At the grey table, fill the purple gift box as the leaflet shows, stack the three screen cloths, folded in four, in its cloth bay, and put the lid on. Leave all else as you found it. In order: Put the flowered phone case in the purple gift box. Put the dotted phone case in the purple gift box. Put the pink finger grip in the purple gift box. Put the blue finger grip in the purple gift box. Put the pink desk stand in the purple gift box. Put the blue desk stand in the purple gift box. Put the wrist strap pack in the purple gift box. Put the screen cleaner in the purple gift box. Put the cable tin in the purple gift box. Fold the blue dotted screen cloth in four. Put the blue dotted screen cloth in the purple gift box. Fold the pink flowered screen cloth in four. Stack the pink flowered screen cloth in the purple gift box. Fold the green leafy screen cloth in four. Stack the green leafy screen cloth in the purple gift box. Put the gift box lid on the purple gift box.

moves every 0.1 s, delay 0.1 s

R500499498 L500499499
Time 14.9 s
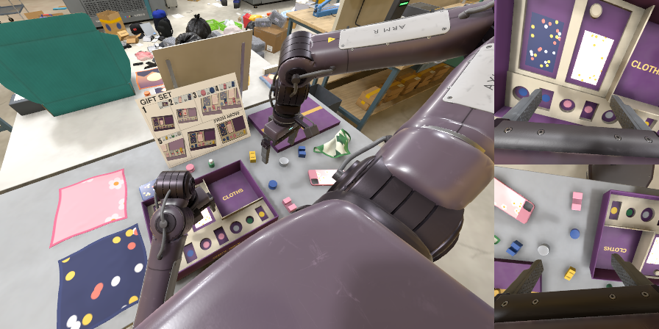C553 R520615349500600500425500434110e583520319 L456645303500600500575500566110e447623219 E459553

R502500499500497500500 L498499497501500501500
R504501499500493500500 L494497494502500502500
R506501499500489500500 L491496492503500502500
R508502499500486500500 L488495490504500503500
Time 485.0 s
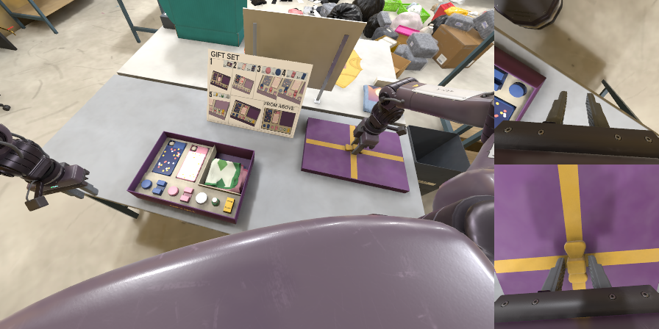C560 R608665364500600501476500403037e605554300 L370640303500600500403500474030e365545234 E486560

R500499499
hold
R500499499500500500493
hold
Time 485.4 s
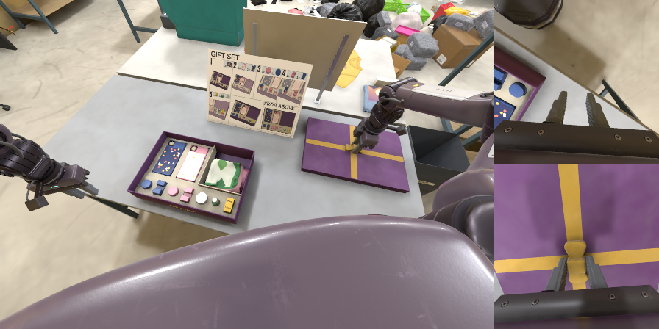C560 R608665364500600500476500403030e605554300 L370640303500600500403500474030e365545234 E486560

hold
hold
R499499499500500500493
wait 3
R500490498
R501480497
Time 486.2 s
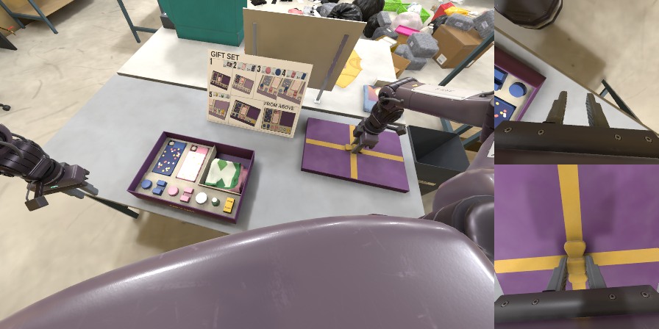C560 R608664364500600500476500403028e605554300 L370640303500600500403500474030e365545234 E486560

R500473495
R499470492
R496472486
R493477478
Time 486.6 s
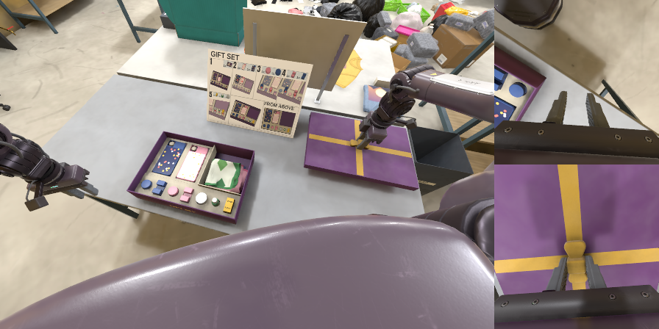C560 R608653361500600500476500403028e609550295 L370640303500600500403500474030e365545234 E486560

R489482472
R487486467
R487488466
R486488466
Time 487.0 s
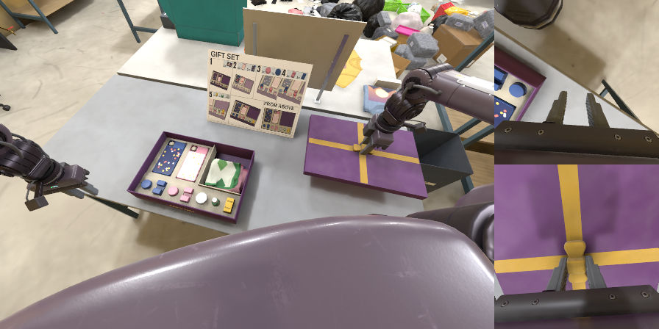C560 R604646351500600500476500403028e616549283 L370640303500600500403500474030e365545234 E486560

R486488466
R486488466
R485489467
R483489470
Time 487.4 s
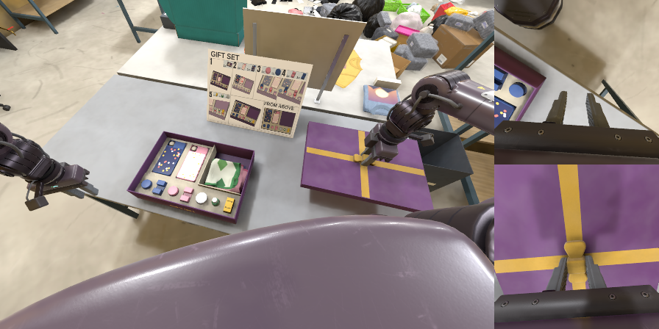C560 R598642336500600500476501403028e621551269 L370640303500600500403500474030e365545234 E486560

R480491474
R476493478
R472495483
R469496487
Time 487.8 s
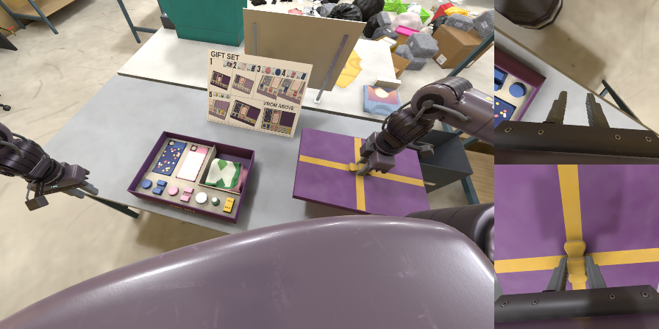C560 R588638324500600500476500403028e623552262 L370640303500600500403500474030e365545235 E486560

R466497491
R464498493
R463499493
R463499493
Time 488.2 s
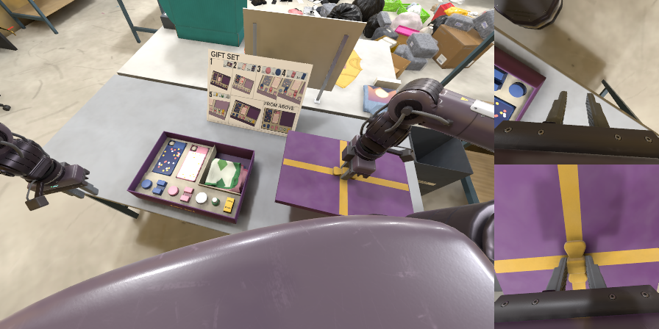C560 R574637321500600500476500403028e622551268 L370641303500600500403500474030e365545235 E486560

R463499493
R463499493e488494534
R464498494e485491535 Le501498503
R464498494e482493536
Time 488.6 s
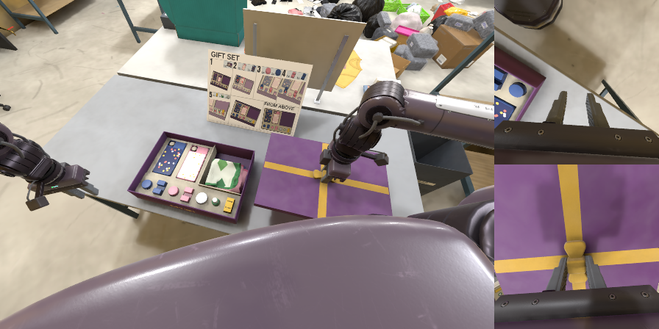C560 R556638318500600500476500403028e618550281 L370641303500600500403500474030e365545235 E486560

R464499493e479494536
R463499493e477494536
R464498495e472495536
R464498495e469497535
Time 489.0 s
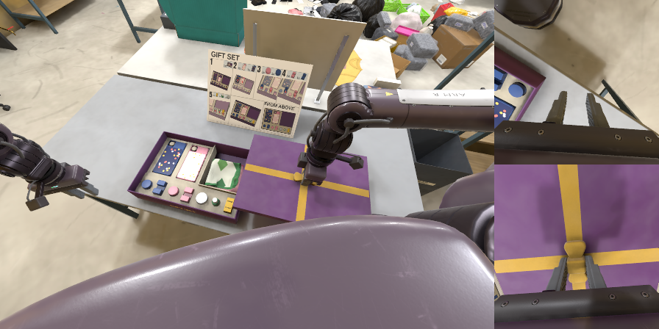C560 R540637315500600500476500403028e609546296 L370641303500600500403500474030e365545234 E486560

R464499497e467496533
R464499500e463494531
R464499502e462492528
R464499504e464495524
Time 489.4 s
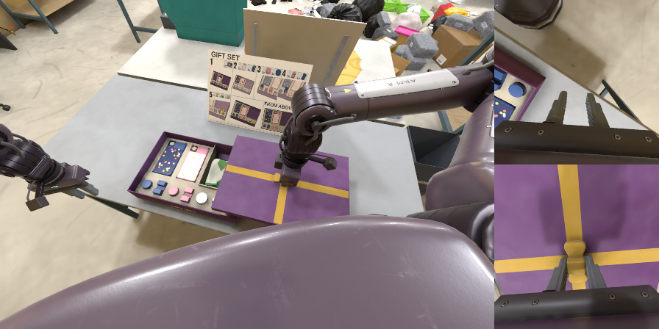C560 R523637315500600500476500403028e594544311 L370641303500600500403500474030e365545234 E486560

R465499506e460491521
R465499507e460489518
R465498509e462493515
R465499508
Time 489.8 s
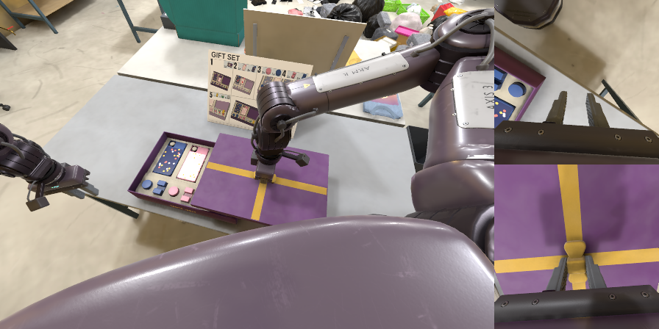C560 R507638318500600500476500403028e577540321 L370641303500600500403500474030e365545234 E486560

R465499508
R466499507
R466499508
R465499508
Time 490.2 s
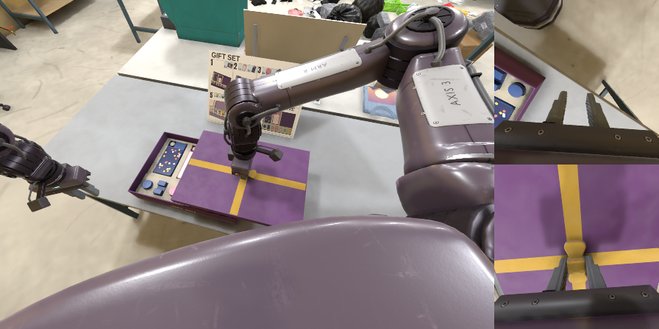C560 R491638322500600500476500403028e561541325 L370642303500600500403500474030e366545234 E486560

R465499507e462496501
R465498508e460488498
R466498508e463493497
R465498508500501501500e464500496
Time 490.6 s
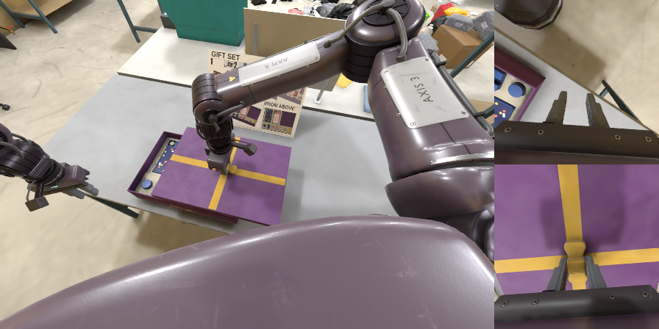C560 R475637326500600500476500403028e545539326 L370641303500600500403500474030e366545234 E486560

R466500508
R466499508
R465499508
R466499508
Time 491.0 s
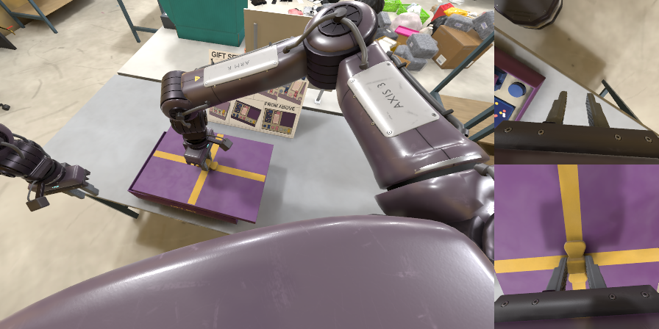C560 R459638329500600499475500403028e530540323 L370641303500600500403500474030e366545234 E486560

R472502506
R480506504
R489509502
R496511501
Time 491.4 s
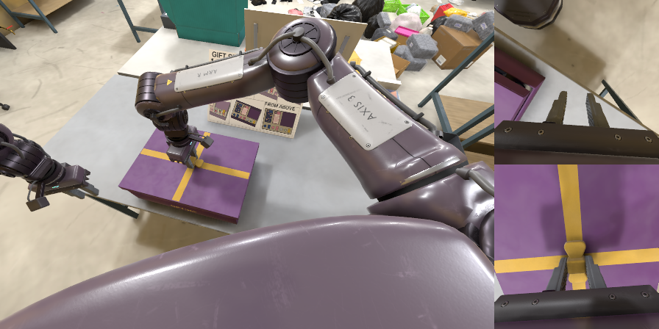C560 R448639332500600500475500403028e517543319 L371641303500600500403500474030e366545234 E486560

R500507500
hold
hold
hold
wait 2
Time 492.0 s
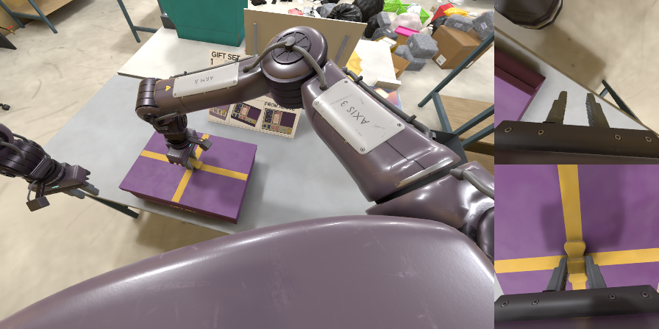C560 R446643332500600500475500403028e515545318 L371641303500600500403500474030e366545234 E486560

R503499499
R504499499
hold
hold
hold
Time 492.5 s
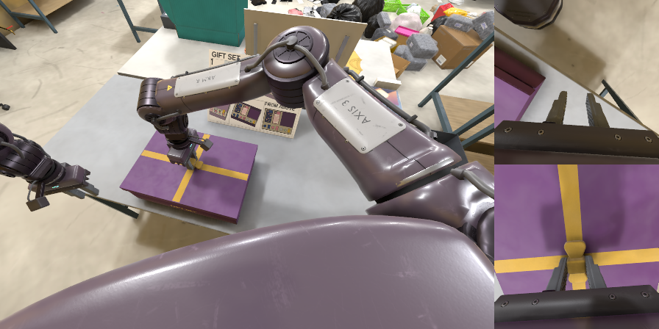C560 R447643333500600500475500403028e515545318 L371641303500600500403500474030e366545234 E486560

R501501499
R500503499
R500504499
R501503500501500500500
R502502500
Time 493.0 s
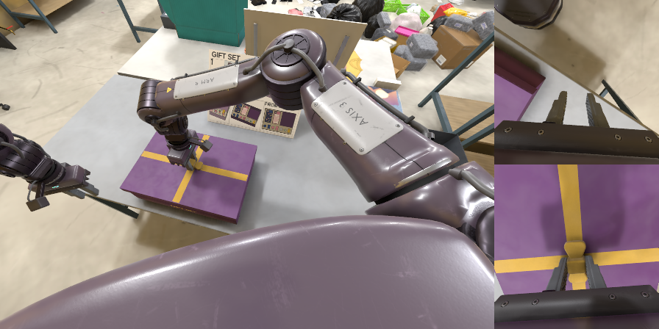C560 R447644333500600500475500403028e514546318 L371641303500600500403500474030e366545234 E486560

R502501499
hold
hold
hold
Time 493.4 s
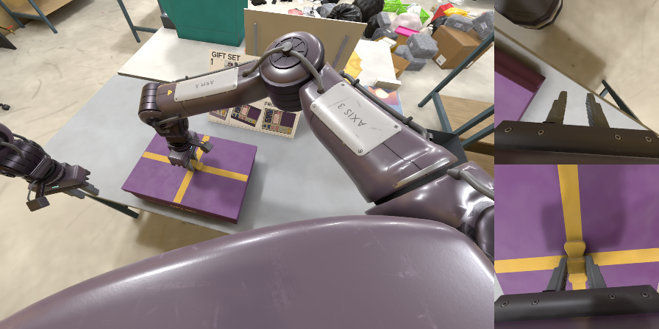C560 R447646333500600501475501403028e514547318 L371641303500600500403500474030e366545234 E486560

R501499499
R501500499
R502501498
R502501498
R502501499
hold
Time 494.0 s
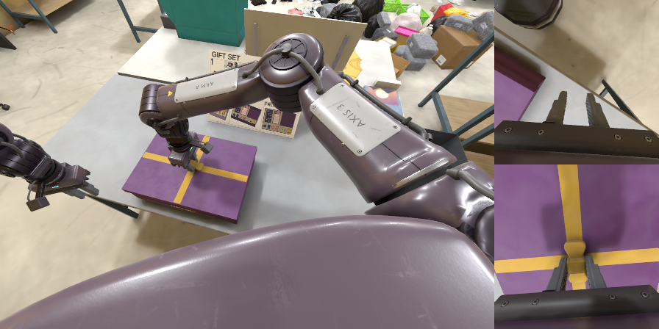C560 R447646333500600501475501403028e514548318 L371641303500600500403500474030e366545234 E486560

R501501499
R501501499
R502501499
R502501499
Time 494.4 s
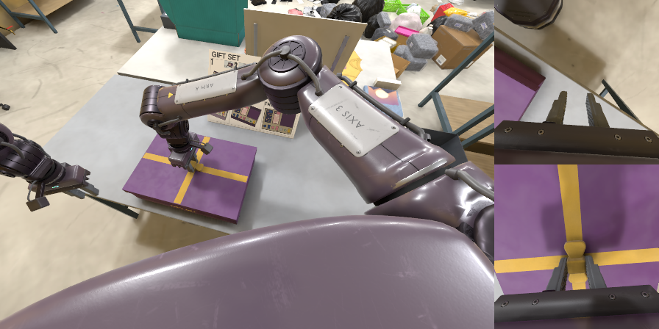C560 R446647333500600501475501403028e514548318 L371641303500600500403500474030e366545234 E486560

R502502499
R502502499
R501502499
R501502499
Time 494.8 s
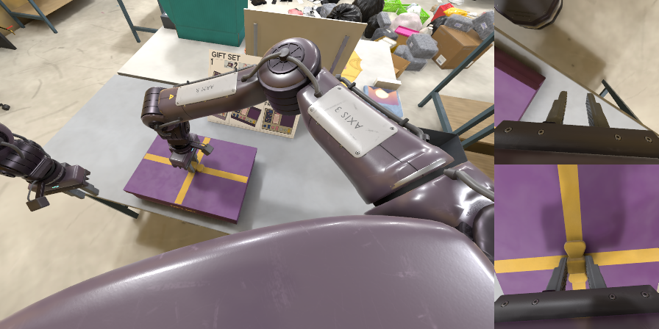C560 R447649333500600501475500403028e514549318 L371641303500600500403500474030e366545234 E486560

R502502499
R502502499
R502502499
R501501499
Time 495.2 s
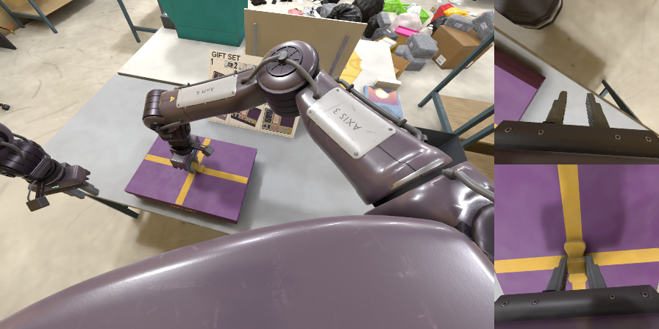C560 R447650333500600501475501403028e514550317 L371641303500600500403500474030e366545234 E486560

R501501499
Re495499498
R502500498
R502500498
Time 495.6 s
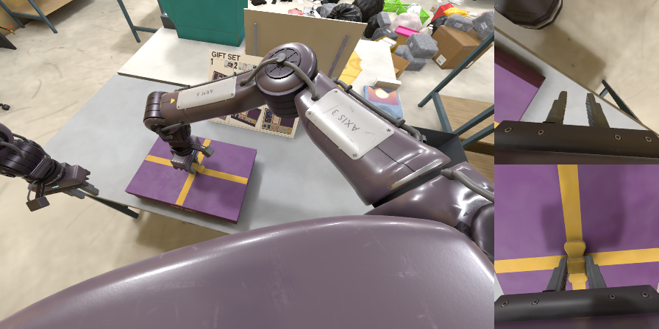C560 R447651333500600501475500403028e513550317 L371641303500600500403500474030e366545234 E486560

R502500499
R502501500
hold
R501502500
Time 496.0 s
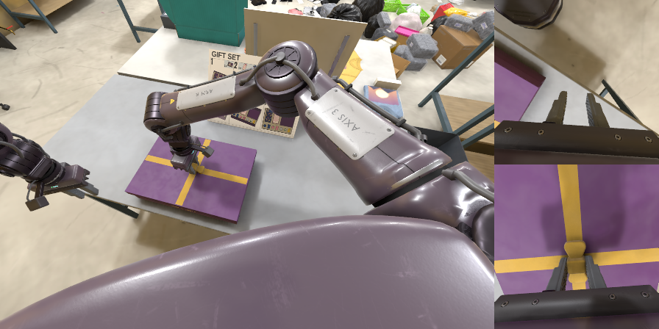C560 R447651333500600500475500403028e513550317 L371641303500600500403500474030e366545234 E486560

hold
R501499499
hold
hold
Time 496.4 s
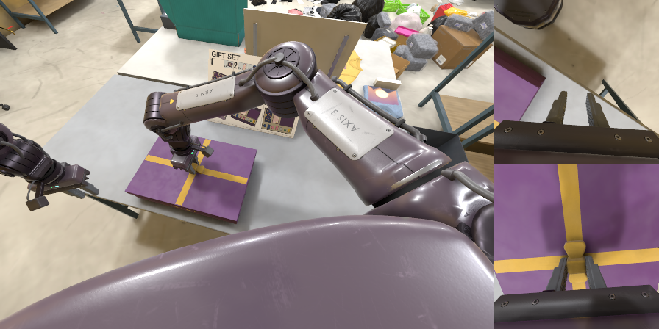C560 R446651333500600500475500403028e513550317 L370641303500600500403500474030e366545234 E486560

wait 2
R502499499
hold
R502502499
R502504499
R502506499
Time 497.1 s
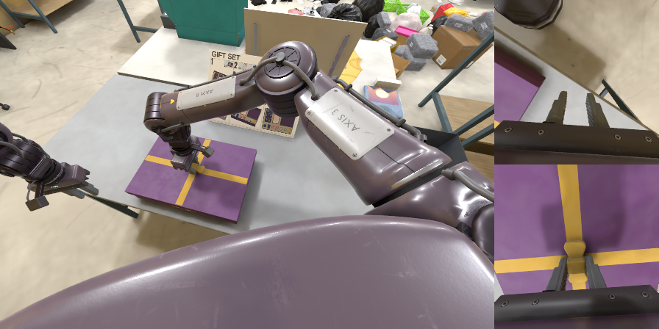C560 R446651333500600500475500403028e513550317 L371641303500600500403500474030e366545234 E486560

R502507499
hold
R502508499
hold
hold
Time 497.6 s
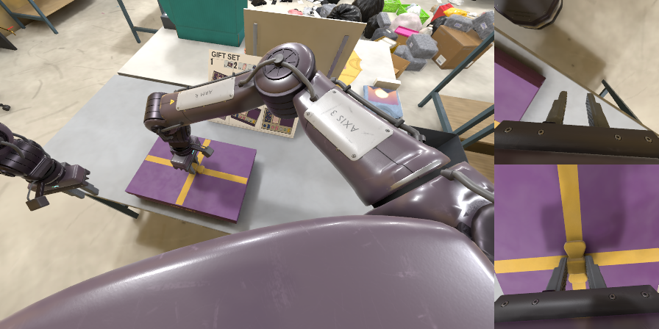C560 R446652333500600501475500403028e512550318 L370641304500600500403500474030e366545235 E486560

R502509499
hold
hold
R502508499
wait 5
R501499500
hold
hold
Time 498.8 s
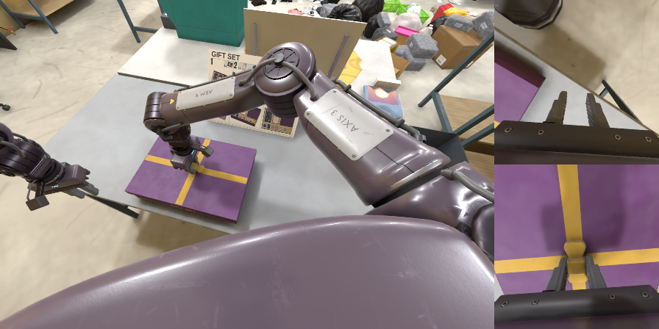C560 R446651333500600501475500403028e512550318 L370641304500600500403500474030e366545235 E486560

hold
R502499498500500500510
R502503498500500500506
R502506499
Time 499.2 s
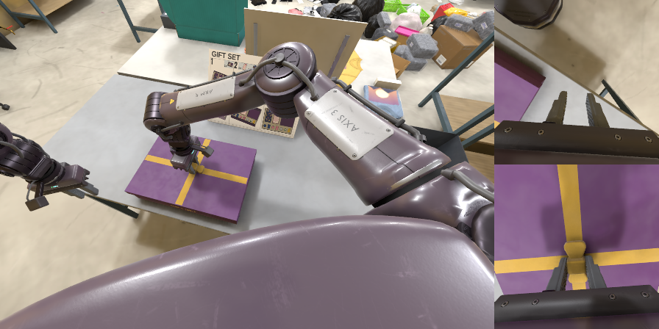C560 R446651333500600500475500403028e513550317 L371641303500600500403500474030e366545234 E486560

R502508499
hold
hold
R502506499500500500510
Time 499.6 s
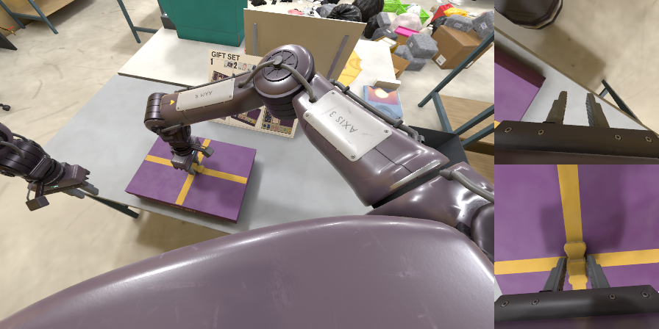C560 R446652333500600500475500403034e512551317 L370641304500600500403500474030e366545235 E486560

hold
R502505499500500500518
hold
R502504498
R501504497
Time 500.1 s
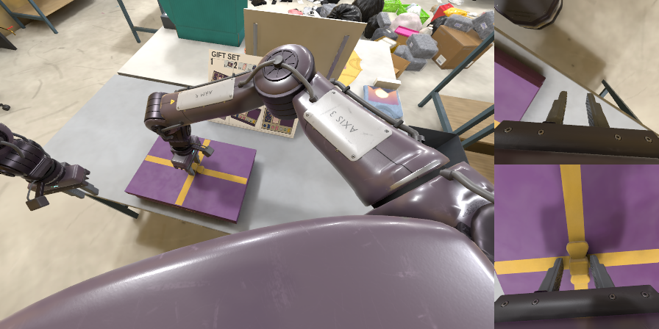C560 R447652334500600501475501403049e512551317 L370641303500600500403500474030e366545235 E486560

R501504495500499500505
R501503495
R501502495500500500503
R501495496500500500500
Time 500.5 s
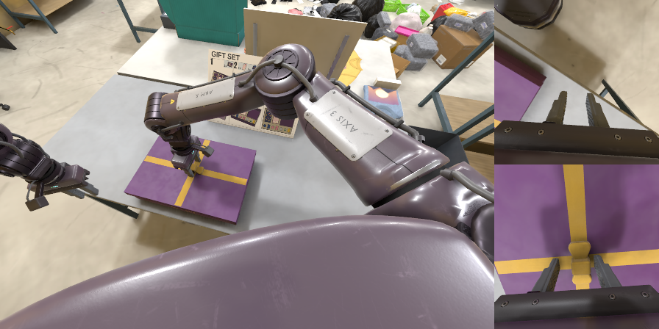C560 R446652333500600500475500403057e512551317 L370641303500600500403500474030e366545234 E486560

R502485497
R504474499
R507467497
R514468494
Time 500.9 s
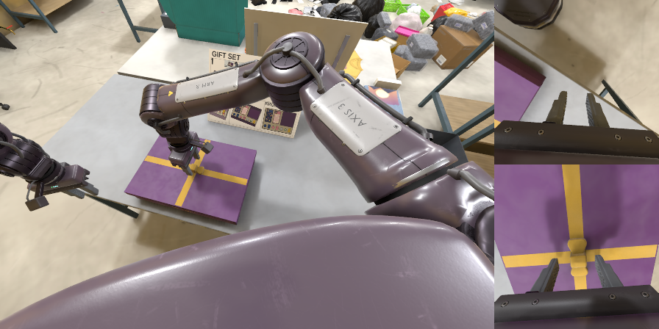C560 R447646332500600500475500403058e515547318 L371641303500600500403500474030e366545234 E486560

R521473490499500500503e519482507
R529480486e527485509
R535485484e532487509
R538487483e530480505
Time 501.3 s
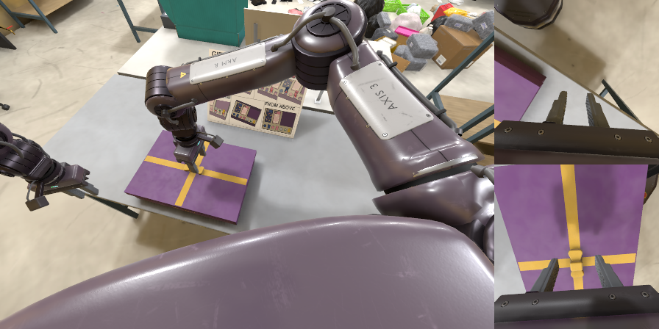C560 R457634328500600500475500403058e525539322 L371641303500600500403500474030e366545234 E486560

R538488482e530481503
R539490481e532489503
R539492481
R539494482
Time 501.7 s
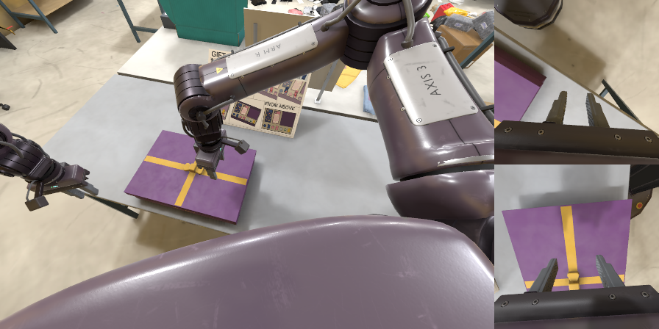C560 R472629321500600500475500403061e541532324 L370641303500600500403500474030e366545234 E486560

R540496483
R540498483
R540499483e534498496
R540499483e535497494
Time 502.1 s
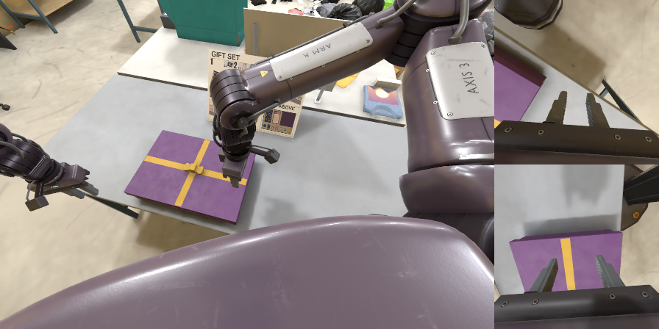C560 R491627313500600500475500403061e557531324 L370641303500600500403500474030e366545234 E486560

R540498483e534498491
R541499483
R540499483
R538498484
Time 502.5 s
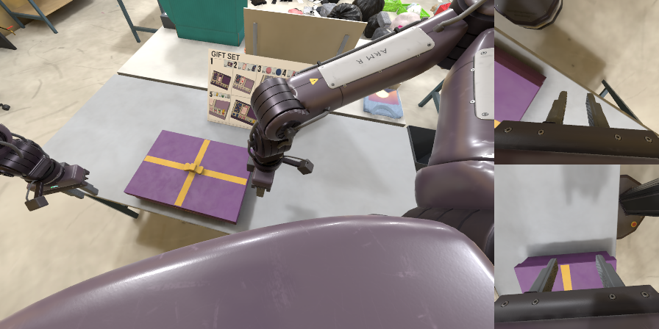C560 R508627306500600500475500403061e573530320 L370641303500600500403500474030e366545234 E486560

R534499485
R525499488
R515499493e516508493
R509500495500499500500e515530497
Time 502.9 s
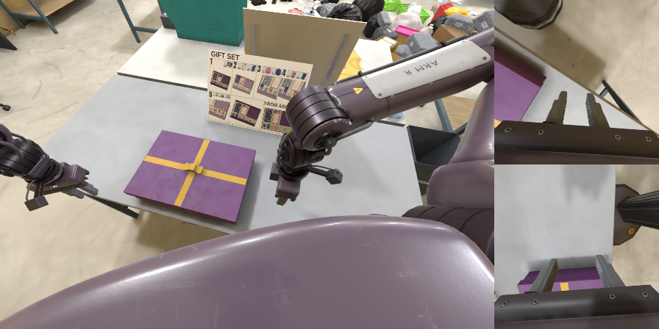C560 R520626301500600500475500403061e587531314 L370640303500600500403500474030e365545234 E486560

R508501497e515544496
R507501499e509529496
R504500499500501499500
R501499499
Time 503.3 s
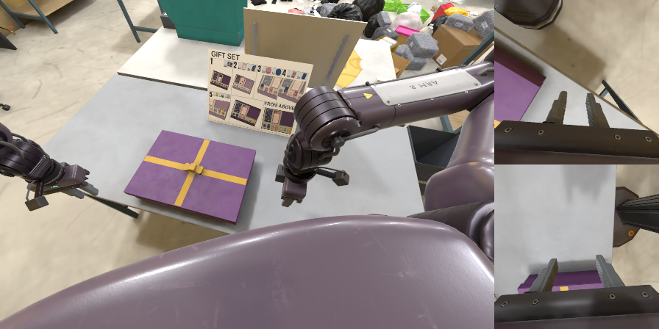C560 R523627299500600499476499403061e594545311 L370641303500600500403500474030e365545234 E486560

hold
hold
hold
hold
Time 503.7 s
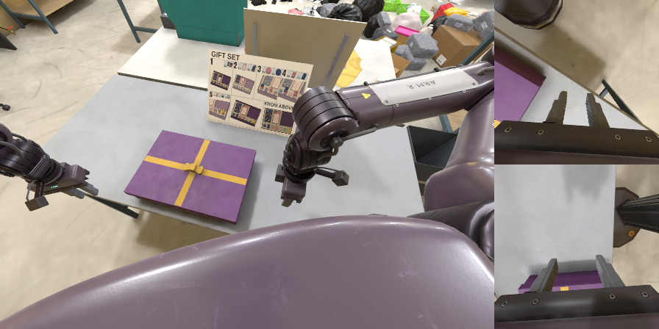C560 R523627300501600499475500403061e593544312 L370641303500600500403500474030e365545234 E486560

hold
hold
hold
hold
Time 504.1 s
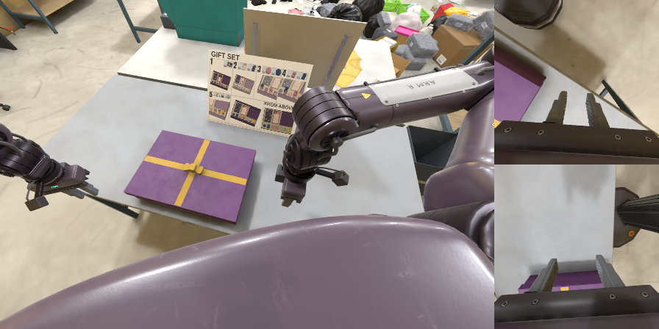C560 R523627300501600499475500403061e593544312 L370641303500600500403500474030e365545234 E486560

hold
hold
hold
hold
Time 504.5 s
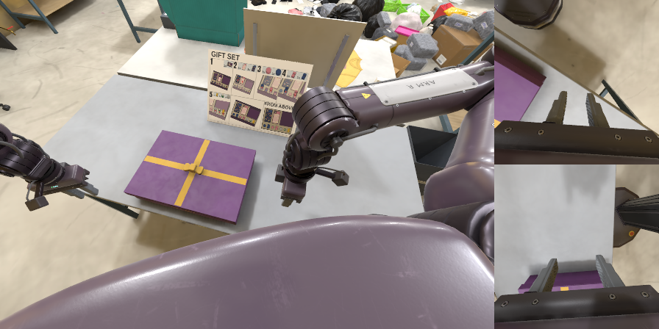C560 R523627300501600499475500403061e593544312 L370641303500600500403500474030e365545234 E486560

done
